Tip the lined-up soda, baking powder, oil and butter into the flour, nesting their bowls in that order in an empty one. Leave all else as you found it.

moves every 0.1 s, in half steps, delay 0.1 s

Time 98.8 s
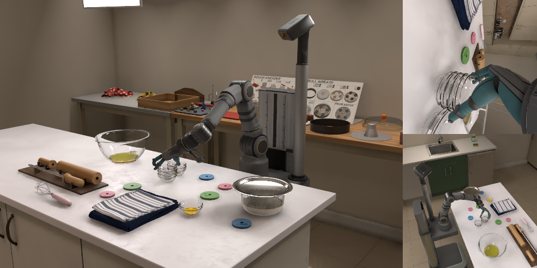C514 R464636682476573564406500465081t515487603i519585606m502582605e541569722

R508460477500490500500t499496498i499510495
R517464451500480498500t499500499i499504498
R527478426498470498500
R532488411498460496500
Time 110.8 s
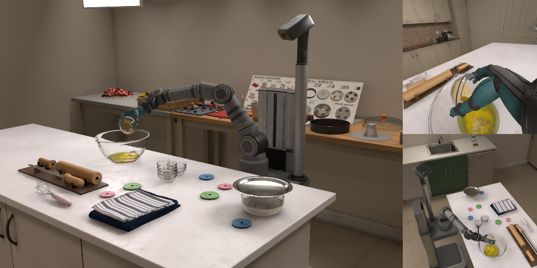C514 R416610752477556421404500527072t515495604i518579605m503581605e526578760

R508502517457520514500
R509500515456520516500
R509496515458518516500e524500526
R507496513464514515500
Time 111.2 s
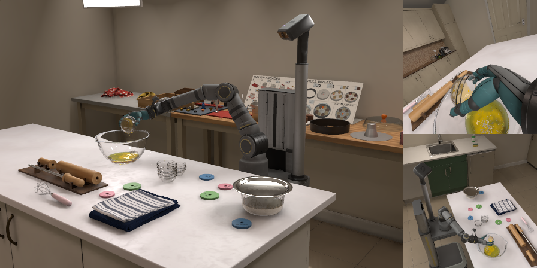C514 R417610755464533413408500538072t515495604i518579605m503581605e530577763

R507496511473508512500
R504496504483504508500
hold
R500500498496500502500
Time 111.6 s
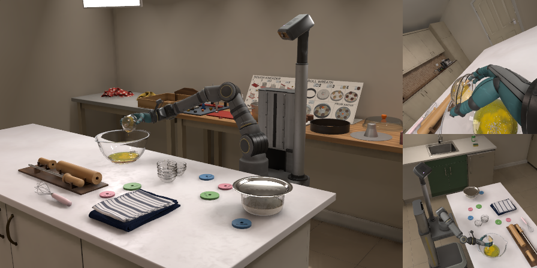C514 R417608757458517411410500543072t515495604i518579605m503581605e532578766

hold
hold
hold
hold
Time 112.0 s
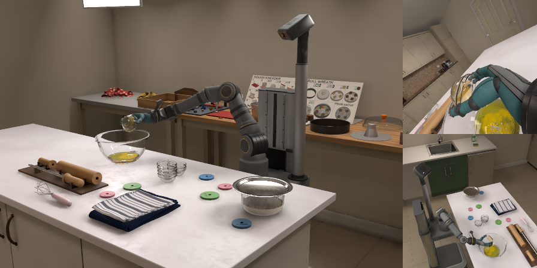C514 R418608757458516411410500543072t515495604i518579605m503581605e532578766

hold
hold
hold
R498500496504500498500
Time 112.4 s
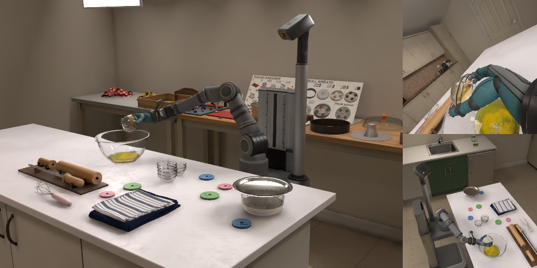C514 R418608757458516411410500543072t515495604i518579605m503581605e532578766

R499500494509500495500
R495502489521496490500
R493502487531490487500
R490502483540484484500
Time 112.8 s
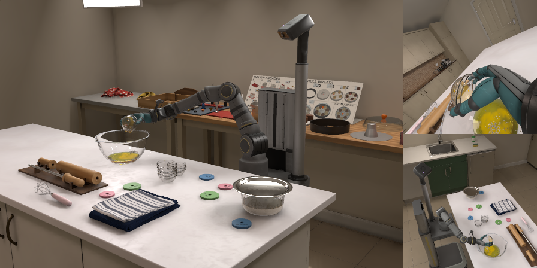C514 R417609756460523412409500542072t515495604i518579605m503581605e531577764

R490502483542482484500
R490498481544480484500
R492496481543480486500
R492496481545480486500
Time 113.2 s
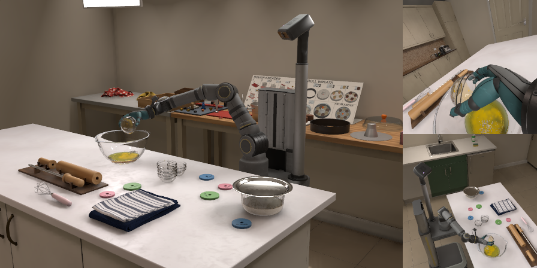C514 R416610753472547416405500532072t515495604i518579605m503581605e527578761

R494498481545480488500
R494498479545482488500
R496500480545482490500
R498498478547480492500
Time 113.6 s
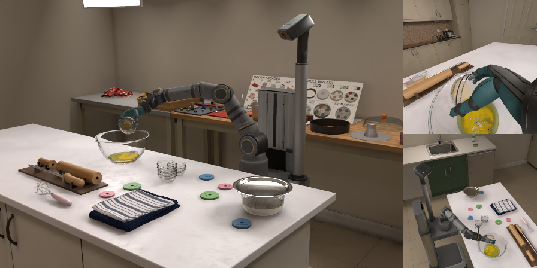C514 R415611751485569429402500521072t515495604i518579605m503581605e523579758

R498498478547480494500
R500488478547480494500
R500480480547480496500
R502472480547480496500
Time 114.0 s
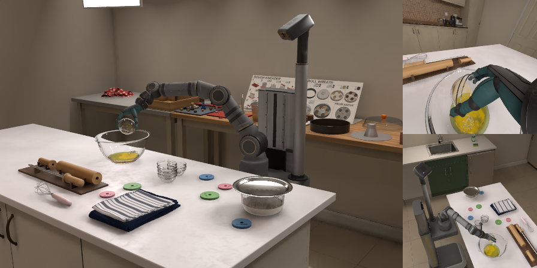C514 R416610748495586449400500509072t515495604i518579605m503581605e520579753

R504472478546480498500
R513474467544480500500
R522476454544478502500
R540478435544476504500
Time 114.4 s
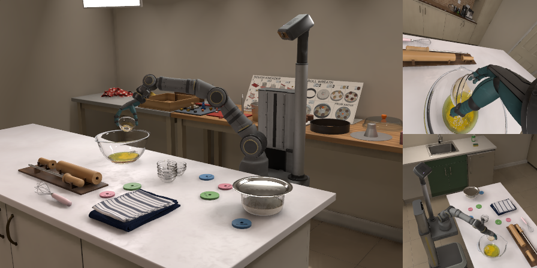C514 R417607745501596472400500497072t515495604i518579605m503581605e519579748

R554482417544474504500
R567492402542472506500
R574502394540470506500
R579512391539470508500
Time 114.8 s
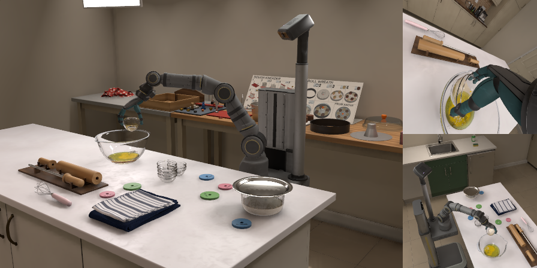C514 R426604732500600497402499482072t515495604i518579605m503581605e530571740

R581516391539470510500
R580518393539470512500
R580520395537470514500
R580522397537470515500
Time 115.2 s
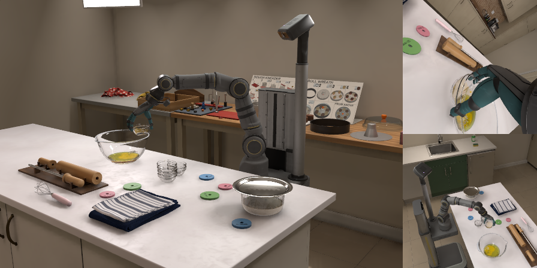C514 R439607715492598519406499465072t515495604i518579605m503581605e543567735

R580526399537470515500
R580530401537470517500
R579534403534470519500
R577542405534470521500
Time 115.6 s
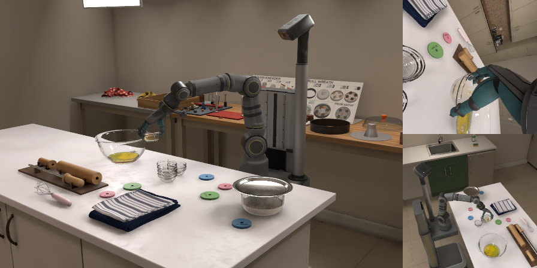C514 R452611698478590537414500450072t515495604i518579605m503581605e553565733

R575548411530470521500
R559544427521476516500
R541536448511484507500
R523524468
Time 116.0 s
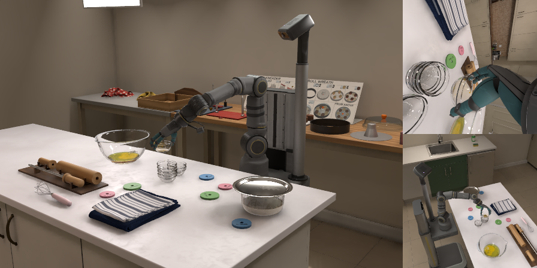C514 R463618685462580546423499437072t515495604i518579605m503581605e557565733

R512516483
hold
hold
hold
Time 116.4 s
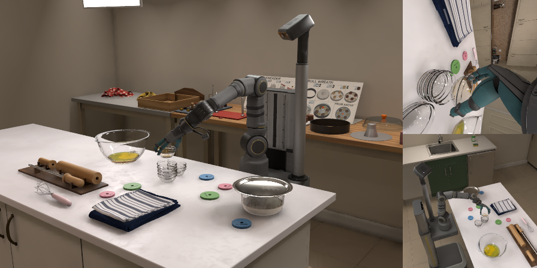C514 R465621682461580546424500435072t515495604i518579605m503581605e557565732

hold
hold
hold
R498498502
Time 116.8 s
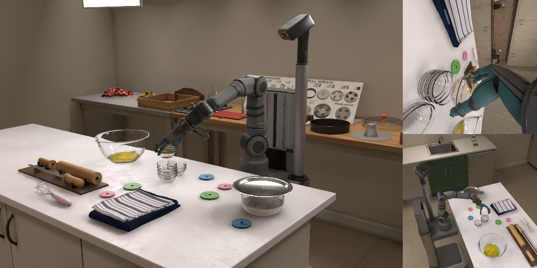C514 R465621682461580546424500435072t515495604i518579605m503581605e556565732

hold
R498500502500500502500
R498500500
hold
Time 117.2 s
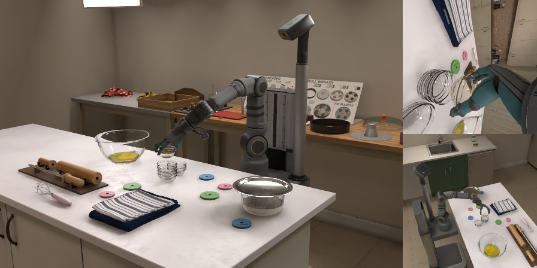C514 R465621682461580546424500435072t515495604i518579605m503581605e557565732

hold
hold
R500512500
R500526500
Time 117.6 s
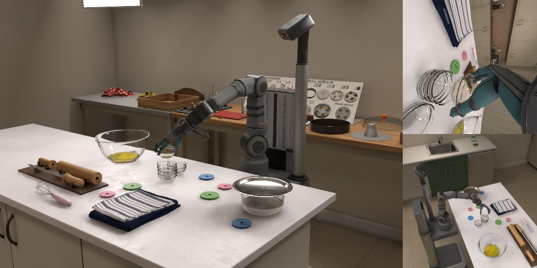C514 R465621682460580546424500435072t515495604i518579605m503581605e557565732

R500542500
R500552500
R500552498
R500544498
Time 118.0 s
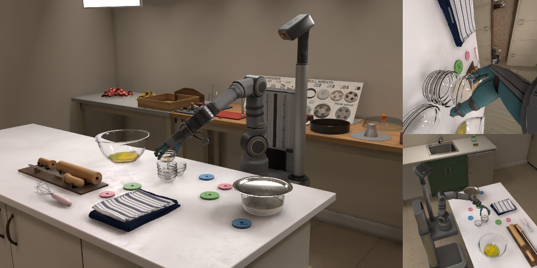C514 R465628682460580546424500435072t515495604i518579605m503581605e555565732

R498528500
R498514500
hold
hold
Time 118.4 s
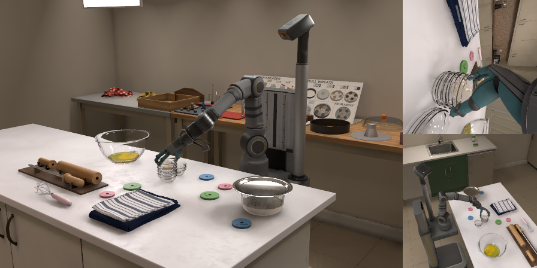C514 R465632682460580546424500435072t515495604i518579605m503581605e553566731

hold
R498502500t500508501i500495500m500496500
Rt500501500i500499500m500499500
Rt500499500i500501500m500501500
